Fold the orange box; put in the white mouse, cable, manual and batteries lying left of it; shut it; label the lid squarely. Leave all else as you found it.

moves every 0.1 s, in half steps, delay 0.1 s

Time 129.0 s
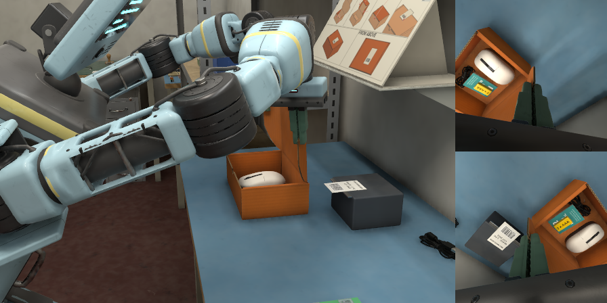C519 R534574471509599507414504551002e492539403 L523574544511599496570495571002e450540577

R485502514503554500500 L489502486497446502500
R487504515503552500500 L491502484497446500500
R487504515504552502500 L492502483497446500500
R489504516504554502500 L494502482496446501500
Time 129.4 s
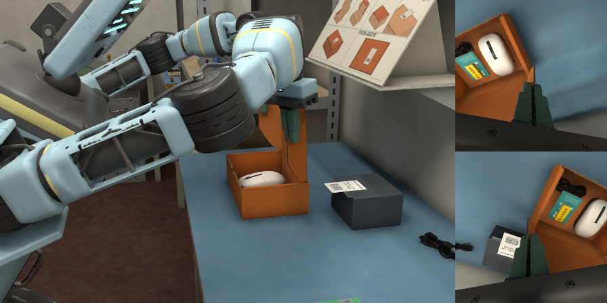C519 R531574474511599505440503580002e492537405 L521574540513599499537497593002e449538577

R491504517503554500500 L495502481496446501500
R493504518503552500500 L498502481497446502500
R496504518503552500500 L501502482497446502500
R497504520503554500500 L502502483497446502500
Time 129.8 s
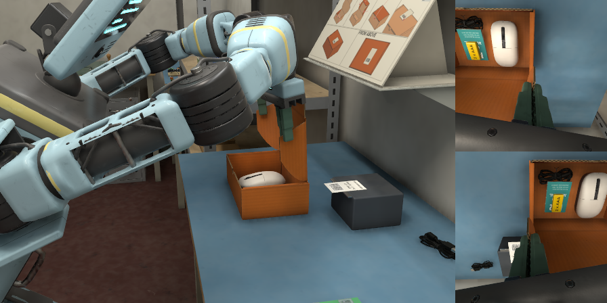C519 R529574478512599502476501597002e491536409 L520574536513599501498499600002e450536575

R496504518505550496500 L501502484496450498500
R487512510506532485500 L490510490499468486500
R476520498505512471500 L478518497504486472500
R471526495506502465500 L472522499503496465500e452502556
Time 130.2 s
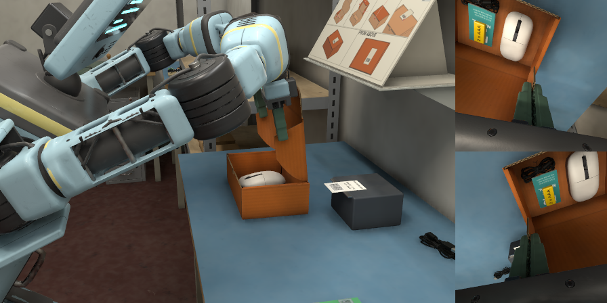C519 R526575481524597502499498600002e490534408 L518575533524597505475501597002e446535579

R472528493505500464500 L471524502503498465500e453502551
R474530492505500464500 L473526501503498465500
R477532493506500465500 L474528502506498465500
R478532491503498468500 L477528503507502467500
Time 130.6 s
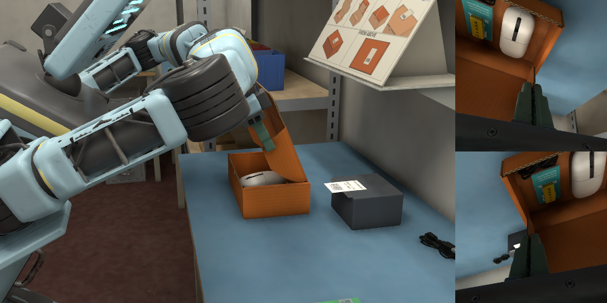C519 R520581480551586506497494600002e490532400 L512581532550586508476505597002e437537589

R480534487500496470500e497494492 L478528504507506470500
R479540489498494471500 L479536506508506471500
R479546489498494474500 L478542507509506476500
R485538487493492485500 L483534508510508487500
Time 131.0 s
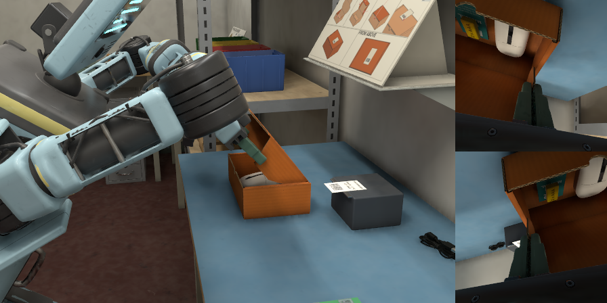C519 R515588479570571509491496599003e489532401 L507588532569571510483503599003e433542594

R492524486489490496500 L492518509510510497500
R497512490491494502500 L496508508508506501500
hold
R500508490
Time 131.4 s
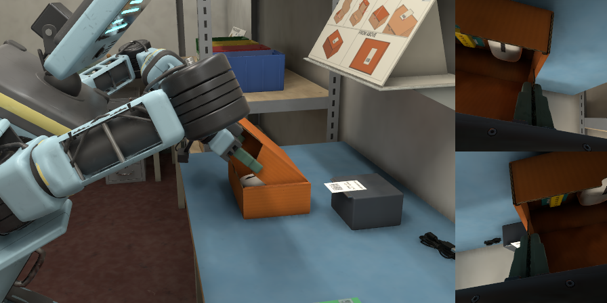C519 R514590479572568510485501599002e490532401 L506590533572569510489498599002e432543595

hold
R500508490496502505524 L499504506500498503490
hold
hold
hold
